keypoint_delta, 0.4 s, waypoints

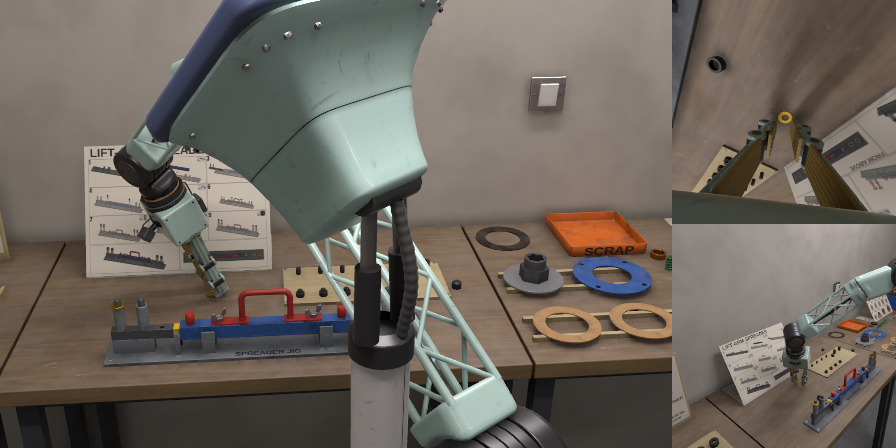R -269 849 1516, 31 93 21, -56 0 83, 26. Base. Camera 869, 0 42 91, 100 0 0

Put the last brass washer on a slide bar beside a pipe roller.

R495480490486500520514500479 B500500500
